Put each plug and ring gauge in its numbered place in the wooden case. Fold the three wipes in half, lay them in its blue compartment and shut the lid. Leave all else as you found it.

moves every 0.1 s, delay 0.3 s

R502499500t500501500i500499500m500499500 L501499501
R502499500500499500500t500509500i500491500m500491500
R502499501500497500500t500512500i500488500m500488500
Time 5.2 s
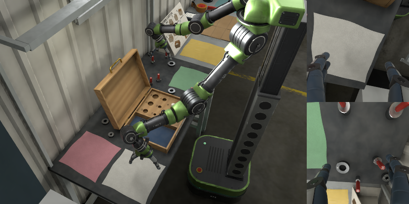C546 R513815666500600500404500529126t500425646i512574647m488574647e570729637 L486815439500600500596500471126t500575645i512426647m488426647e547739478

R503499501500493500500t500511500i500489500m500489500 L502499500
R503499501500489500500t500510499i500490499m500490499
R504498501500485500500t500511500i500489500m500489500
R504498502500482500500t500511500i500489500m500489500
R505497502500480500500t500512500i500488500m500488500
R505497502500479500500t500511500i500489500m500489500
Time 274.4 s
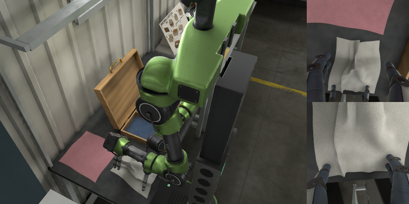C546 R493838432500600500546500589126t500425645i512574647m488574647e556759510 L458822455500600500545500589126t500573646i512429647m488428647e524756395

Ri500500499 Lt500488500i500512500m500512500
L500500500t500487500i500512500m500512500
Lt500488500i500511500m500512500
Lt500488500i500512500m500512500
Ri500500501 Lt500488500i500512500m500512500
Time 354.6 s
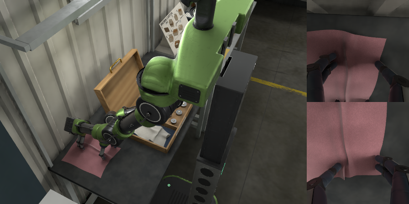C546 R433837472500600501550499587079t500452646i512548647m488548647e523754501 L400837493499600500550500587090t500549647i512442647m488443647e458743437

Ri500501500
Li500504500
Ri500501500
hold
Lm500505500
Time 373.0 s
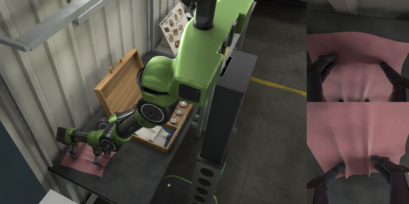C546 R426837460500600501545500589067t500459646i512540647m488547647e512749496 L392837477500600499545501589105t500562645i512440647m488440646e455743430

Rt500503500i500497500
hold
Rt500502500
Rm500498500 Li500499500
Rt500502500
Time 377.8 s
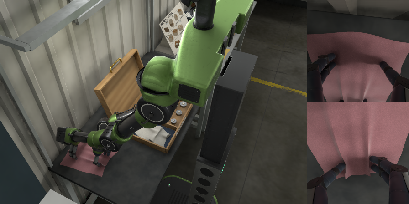C546 R426837460500600501545499589060t500460645i512536647m488538646e512749496 L392837477500600499545501589105t500561645i512439647m488439647e455743430

Lt500500501
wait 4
R503501501 L501500500t500501500i500499500m500499500
R503499501t500500501i500502500m500500501 L501498500
R503495501i500503500m500501501 L502494500
R502490500t500499500i500504500 L502490499500500500500m500499500
R501487498499500500500m500501500 L501488498
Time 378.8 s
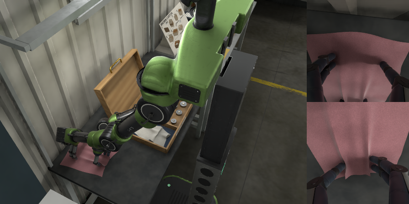C546 R426837460500600501545499589059t500460645i512536647m488538646e512749496 L392837477500600500545500589105t500562646i512439647m488439647e455743430

R500486495 L500488495t500500499
R497490490 L497490490500500499500
R493493484 L493493484
R490496479 L490496479
R489498476 L489498477
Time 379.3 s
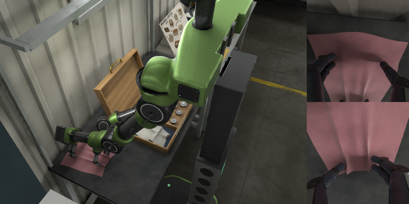C546 R426833459500600500545500589063t500459645i512539647m488539647e514750496 L392834476500600500545500589107t500562646i512439647m488438647e457745428

R491499479 L491499480
R494499485 L494499485
R498498492
R500499497 L500499497
hold
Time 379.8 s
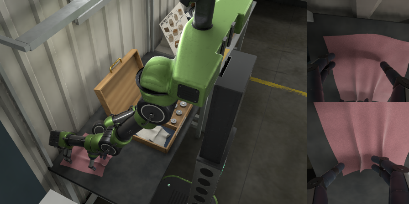C546 R422832450501600500545499589063t500459645i512539647m488540647e508746492 L387833467501600500545499589107t500562645i512439647m488438647e455744425

hold
hold
Rt500510500i500512500m500511500
Rt500515500i500515499m500515499
Ri500514499
Ri500510500m500510500
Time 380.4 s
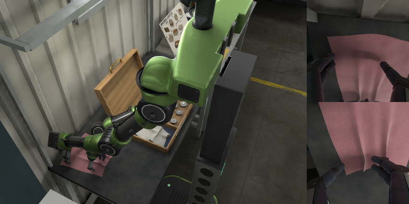C546 R421832449500600500545500589063t500459645i512539647m488540647e506745490 L387833466501600500545500589107t500562645i512439647m488438647e454744425

Rm500506500
Ri500505501m500505501
Ri500505500m500505500
Ri500505500m500505500
Ri500505500m500505500
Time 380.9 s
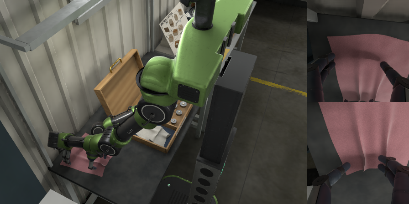C546 R421832449500600500545500589066t500474645i512558647m488557647e506745490 L387833466501600500545500589107t500562645i512439647m488438647e454744425

Ri500505500m500505500
Ri500505500m500504500
Ri500505500m500504500
Rm500504500
hold
Lt500503500i500514501m500513501
Li500516502m500516502
Li500516502m500516502
Li500516500m500516500
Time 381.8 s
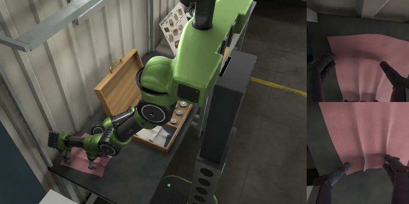C546 R421832449500600500545500589077t500474645i512569647m488568647e506745490 L387833466501600500545500589107t500562645i512439647m488438647e454744425

Li500516499m500516499
Li500515499m500516499
Li500514499m500514499
Lm500510499
hold
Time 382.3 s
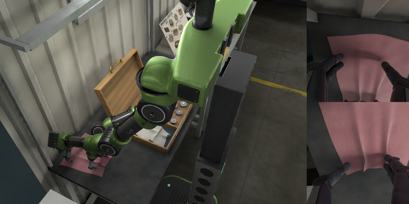C546 R421832449500600500545500589078t500474645i512569647m488569647e506745490 L387833466501600500545500589087t500565645i512462648m488461648e454744425

hold
hold
R501501500 L501501499500500501500
R500504500 L500504498
R500508500 L500507498
R501510500 L500508498501501501500
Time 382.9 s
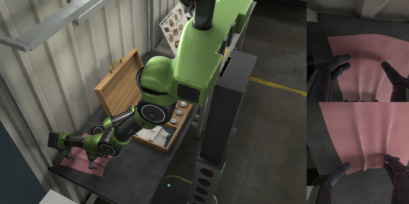C546 R421832449500600500545500589078t500474645i512569647m488569647e506745490 L387833466501600500545500589073t500565645i512475647m488475647e454744425

R501509500499500501500 L501507499
R501506500 L501506500
hold
R502504501
hold
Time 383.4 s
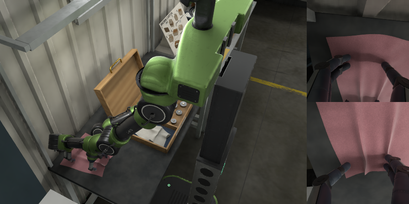C546 R421835449500600500545500589079t500474645i512571646m488569647e503743490 L386836465500600501546499589073t500565645i512475647m488475647e453743425

R503503501499500500500
R502500501
hold
hold
hold
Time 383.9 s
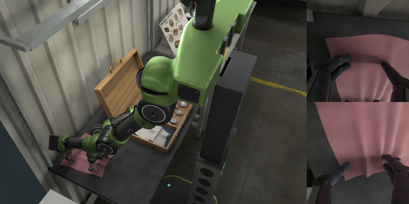C546 R421837449500600500545500589078t500474645i512570647m488569647e503743489 L386837465500600501546499589073t500565645i512475647m488475647e452743425

hold
hold
R502498500
hold
hold
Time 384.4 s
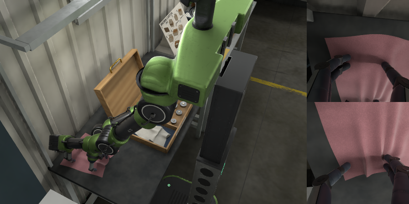C546 R421837449500600500545500589078t500474645i512569647m488569647e503743490 L386837465500600501546499589073t500565645i512475647m488475647e452743425

hold
hold
R501500501 L502500500
R501501501 L502501500
R501502501 L502502500
R502503500 L502503500
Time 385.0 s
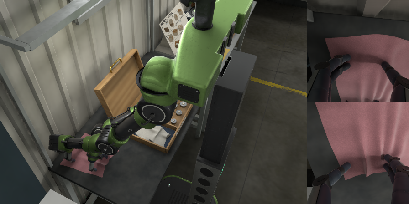C546 R421837449500600500545500589078t500474645i512569647m488569647e503743490 L386837465500600501546499589073t500565645i512475647m488475647e452743425

R501503500
R502503500
R502503501
hold
R502502501
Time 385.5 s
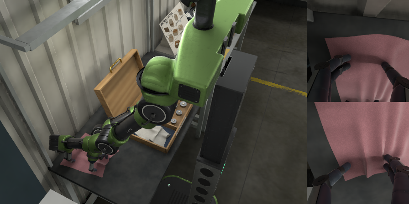C546 R421837449500600500545501589077t500475645i512569647m488569647e502742489 L386837465499600501546500589073t500565645i512476646m488476646e452742425

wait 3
Ri500493501m500493501
Ri500487503m500486503
Ri500487503
Ri500487502m500487502
Rm500488502
hold
Ri500489501m500489501
Ri500489501m500489501
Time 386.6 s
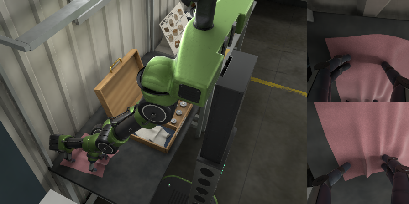C546 R421837449500600500545500589072t500474645i512563648m488563648e502742489 L386837465499600500546500589073t500565645i512476646m488475646e452742425

Rm500489501
Ri500489501m500489501
hold
Rm500489500
Ri500490500
Rm500489500
Ri500490500m500489500
Ri500490500
Ri500490500m500490500
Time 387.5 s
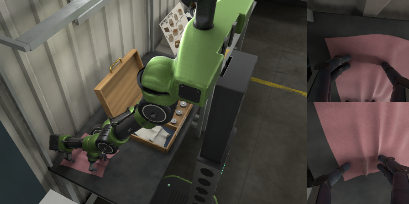C546 R421837449500600500545499589062t500474645i512554648m488553647e502742489 L386837465499600500546500589073t500565645i512476646m488475646e451742425

Ri500490499 Lt500486501
Ri500490499 Lt500477503
Rm500492500 Lt500478502
Ri500496500 Lt500482499
hold
Lt500488499
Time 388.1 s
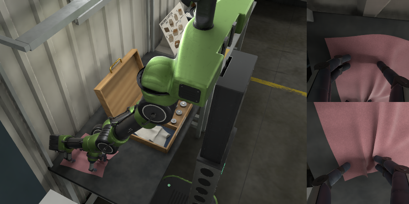C546 R421837449500600500545500589055t500474645i512544646m488549647e502742489 L386837465500600500546500589060t500553647i512475647m488475646e451742425

hold
hold
hold
Lt500499499
hold
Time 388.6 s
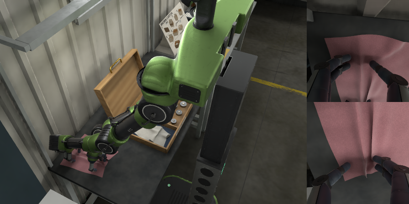C546 R421837449500600500545500589054t500474645i512543646m488548647e502742489 L386837465499600500546500589043t500535645i512475646m488475646e451742425

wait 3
R502499500 L502499500
R501495500 L502495500500499499500
R501489500 L502490500
R501484500 L501484500
R502484501 L502484500
R502487501 L502487500499500500500
R502493501 L502493500
hold
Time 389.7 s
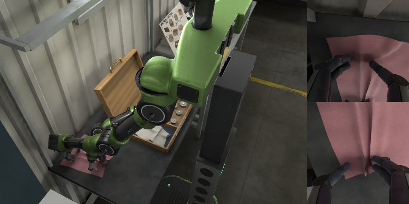C546 R421835449500600500545500589050t500474645i512542647m488541647e504744490 L386835465500600500545500589042t500535645i512476647m488475647e454744425

hold
hold
hold
hold
R502498503t500505500i500494500m500494500 L503496502t500501501i500489500m500489500
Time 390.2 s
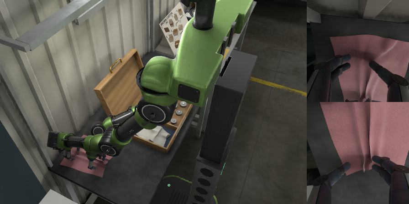C546 R421832449500600500545500589050t500474645i512542647m488541647e506745491 L386832465501600499545500589042t500535645i512476647m488475647e455744424

R501497506i500488500m500488500 L504493505501500501500t500504501i500486500m500487500
R501497512i500488500m500488500 L506490509i500488500m500488500
R501498516t500505500i500488500m500488500 L507488513t500503500
R501498518t500504500i500488500m500487500 L508487515
R502499519t500504500i500488500m500487500 L508488515
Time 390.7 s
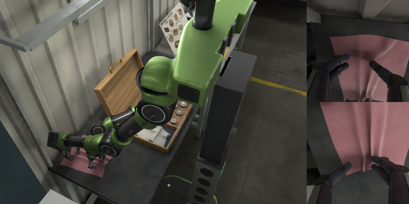C546 R421831449500600500545500589042t500477645i512537647m488537647e506745491 L387831466500600500545500589051t500536646i512469647m488469647e456745424

R502500518t500501500i500495500m500496500 L508489513
R501500515t500507498i500497499m500496498 L506490511
R501500511t500501500i500497500m500496499 L505492508
R501500508t500504499i500496499m500495499 L503495506
Rt500509496i500490497m500490497 L503497503
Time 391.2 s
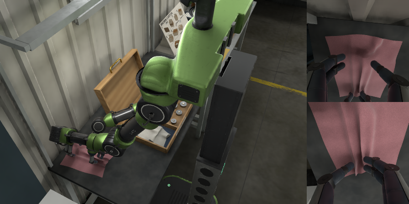C546 R421831456500600499545501589020t500483645i512520647m488519647e508747494 L389827471500600500545500589060t500539646i512463647m488462647e459747425

Rt500498501i500498500m500499501 L502498502
Rt500501500i500498500m500499500
Rt500493503i500502502m500503502
Rm500502501
hold
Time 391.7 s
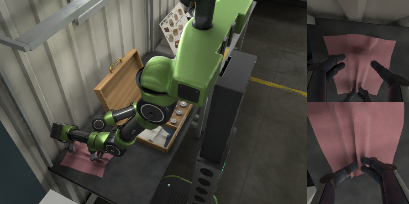C546 R421831460500600499545500589008t500489643i512514645m488513645e508747495 L390825473500600500545500589060t500539646i512463647m488462647e460747426

R501501500
R501503500501500500500
R500505499
R500507499
R500508499
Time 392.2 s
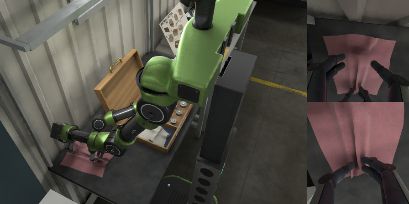C546 R421831460500600500545500589014t500484646i512516647m488515647e508747495 L390825473500600500545500589060t500539646i512463647m488462647e460747426

R501509499
R502508500
R502507500
hold
R501502500
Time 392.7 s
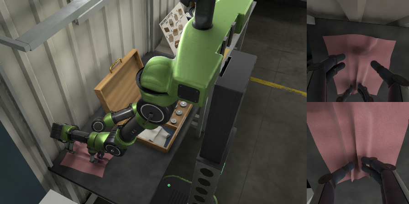C546 R420835459500600501545499589015t500484646i512516647m488515647e506746494 L390825473500600500545500589060t500539646i512463647m488462647e460747426

hold
hold
hold
hold
hold
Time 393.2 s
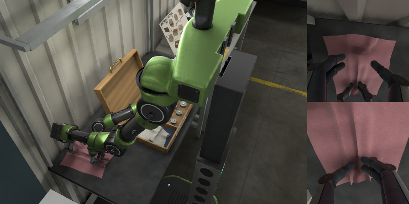C546 R420837459500600500545500589015t500484646i512516647m488515647e505745494 L390825473500600500545500589060t500539646i512463647m488462647e460747426

Rt500501500i500499500m500499500
Rt500505500i500495500m500495500
hold
Rt500505500i500495500m500495500
Rt500505500i500495500m500495500
Rt500505500i500495500m500495500
Rt500505500i500495500m500495500
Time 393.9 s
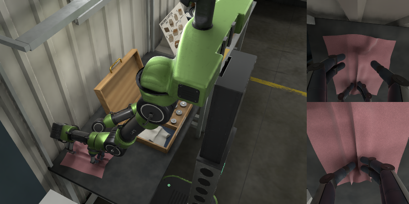C546 R420837459500600500545500589007t500488646i512512647m488511647e505745494 L390825473500600500545500589060t500539646i512463647m488462647e460747426

Rt500506500i500494500m500494500
Rt500507499i500493499m500494499
Rt500502499i500492499m500498499
Rt500509496i500492497m500493497
Rt500517492i500486493m500486494
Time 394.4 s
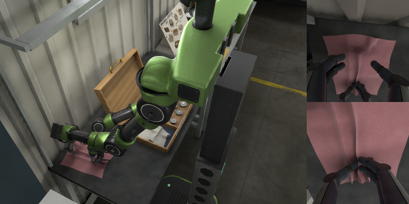C546 R420837459500600500545500589000t500491647i512509648m488508648e505745494 L390825473500600500545500589060t500539646i512463647m488462647e460747426

Rt500524487i500482490m500481491
Rt500525486i500480490m500479490
hold
hold
hold
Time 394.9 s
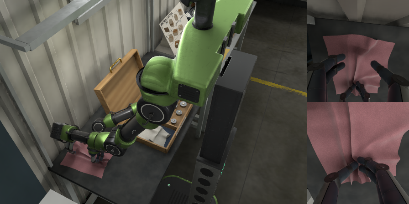C546 R420837459500600501545499589000t500492647i512507648m488508648e505745494 L390825474500600500545500589060t500539646i512463647m488462647e460747426

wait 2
R502498500
R502496500
R502494500
R502492500
R502490500
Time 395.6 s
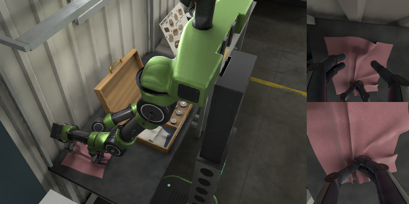C546 R420837459500600500545500589000t500495645i512505647m488506647e505745494 L390825473500600500545500589060t500539646i512463647m488462647e460747426

R503490500
R502491500
R502493500
hold
hold
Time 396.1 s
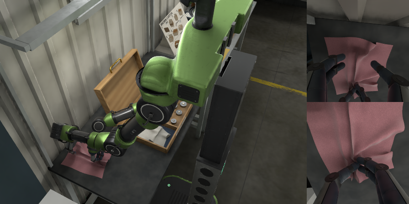C546 R421833459500600500545500589000t500495645i512505647m488506647e507746495 L390825473500600500545500589060t500539646i512463647m488462647e460747426

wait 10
R502497500
R503495500500500501500
R504491499
R505488499500500502500
R505485499
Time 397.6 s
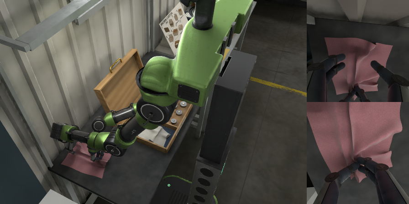C546 R421832459500600500545500589000t500495645i512505647m488506647e508747495 L390825473500600500545500589060t500539646i512463647m488462647e460747426

R506484499500500502500
R506483498
R507483498501500502500
R507482498
R508483498
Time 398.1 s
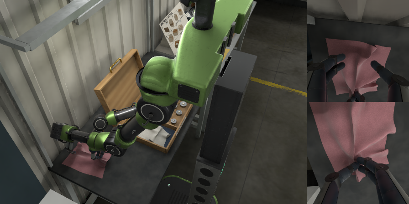C546 R422827458498600500545501589000t500495645i512505647m488506647e513750496 L390825473500600500545500589060t500539646i512463647m488462647e460747426

R508483497501500501500
R509484497501500502500
R509485497
R508486498
R506488499501500501500
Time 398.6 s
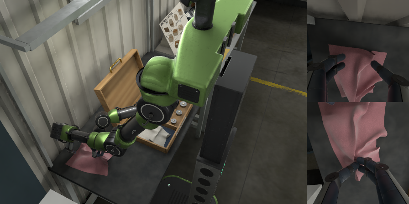C546 R425820457496600502545500589000t500495645i512505647m488506647e518752496 L390825473500600500545500589060t500539646i512463647m488462647e460747426

R505491499
hold
hold
hold
hold
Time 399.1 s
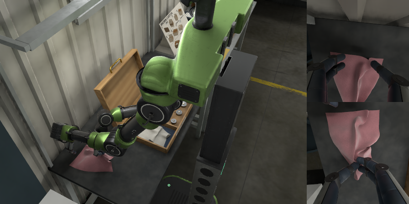C546 R427815456494600503545500589000t500495645i512505647m488506647e521753496 L390825473500600500545500589060t500539646i512463647m488462647e460747426

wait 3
R502499500 L503499500499500499500
R503499499499500501500 L505499499499500498500
R505499498 L508499498498500496500
R507499498 L511499497498500494500
R508499497499500501500 L513498497497500492500
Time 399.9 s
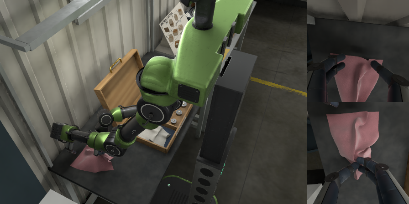C546 R427815456494600503545500589000t500495645i512505647m488506647e522753496 L390825473501600500545500589060t500539646i512463647m488462647e460747426

R508499497499500502500 L514498497497500491500
R508499497 L515498497497500491500
R508499497 L515499496497500491500
R509499497500500502500 L515499496497500491500
R509499497499500502500 L515499496497499491500
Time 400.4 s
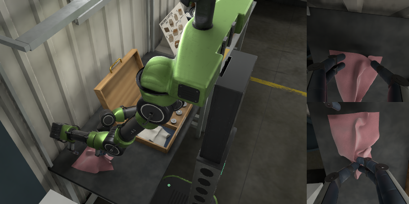C546 R429814455492600502545502589000t500495645i512505647m488506647e524754497 L394824472509600497545499589060t500539646i512463647m488462647e459746426

R508499496 L515499496497499492500
R508499496499500501500 L515499496497500492500
R508499496499500501500 L515499496497500492500
R508499497499500502500 L514499497497500492500
R507499498 L512499497498500493500
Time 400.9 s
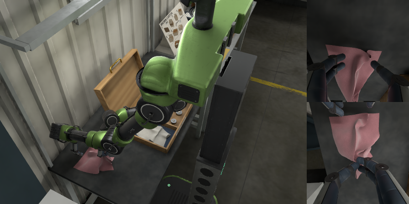C546 R432814453490599501545504589000t500495645i512505647m488506647e528755497 L400824470522597493544497590060t500539646i512463647m488462647e457745427

R505499499 L509499498499500495500
hold
hold
hold
hold
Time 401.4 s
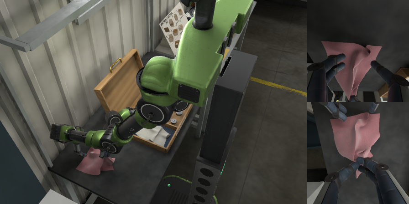C546 R435814452488599500545506589000t500495645i512505647m488506647e531756498 L406824469532594489544495590060t500539646i512463647m488462647e456744428

hold
L503501499t500492500i500505500m500505500
L505503497t500490500
L507505495499500500500t500495500i500505500m500505500
L508507493t500495500i500505500m500505500
L508508493i500505500m500505500
L508509494t500496499i500502499m500502499
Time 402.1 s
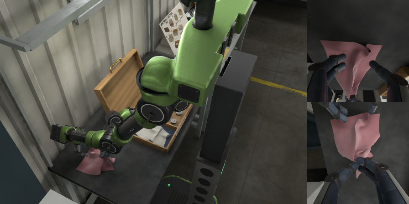C546 R435814452488599500545506589000t500495645i512505647m488506647e531756498 L407825468533594489544495590049t500532646i512466647m488466647e457745427

L507509495t500489497i500507498m500507498
L507510496t500500499i500502500m500502500
L506509497t500502501
L505507498
hold
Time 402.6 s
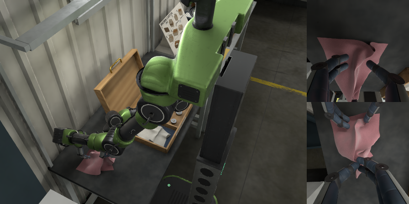C546 R435814452488599500545506589000t500495645i512505647m488506647e531756498 L409829465533594489544495590035t500525644i512472646m488472646e459746426

Lt500501500
hold
hold
Lt500495500i500505500m500505500
hold
Lt500495500i500505500m500505500
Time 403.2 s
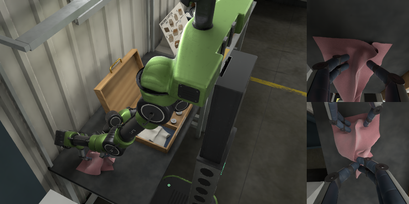C546 R435814452488599500545506589000t500495645i512505647m488506647e531756498 L411831465533594489544496590040t500529646i512472647m488472647e459746426

Lt500495500i500505500m500505500
Lt500495500i500505500m500505500
Lt500495500i500505500m500505500
Lt500495500i500505500m500505500
Lt500495500i500505500m500505500
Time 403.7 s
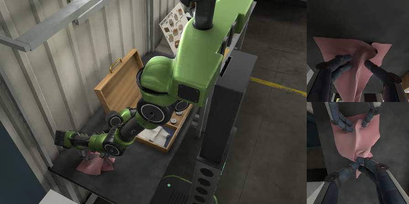C546 R435814452488599500545506589000t500495645i512505647m488506647e531756498 L411831465533594489544496590027t500523646i512478647m488478647e459746426

Lt500495500i500505500m500505500
Lt500495500i500505500m500505500
Lt500495500i500505500m500505500
Lt500495500i500505500m500505500
Lt500495500i500505500m500505500
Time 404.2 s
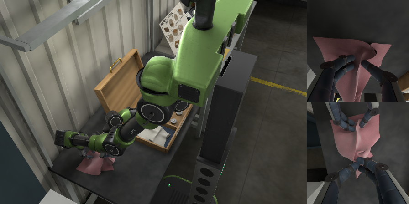C546 R435814452488599500545506589000t500495645i512505647m488506647e531756498 L410831465533594489544496590013t500515646i512485647m488485647e459746426

Lt500495500i500506500m500505500
Lt500495500i500506500m500505500
Lt500495500i500506500m500506500
Lt500493499i500507499m500506499
Lt500498499i500507499m500508499
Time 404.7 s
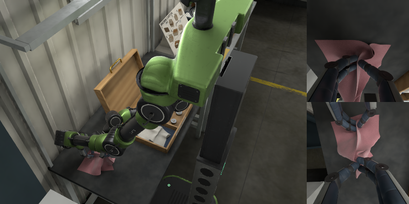C546 R435814452488599500545506589000t500495645i512505647m488506647e531756498 L410831465533594489544496590000t500509646i512492647m488492647e459746426

Lt500491496i500507497m500507497
Lt500483492i500514494m500514494
Lt500475487i500519490m500518490
Lt500473485i500520489m500520489
hold
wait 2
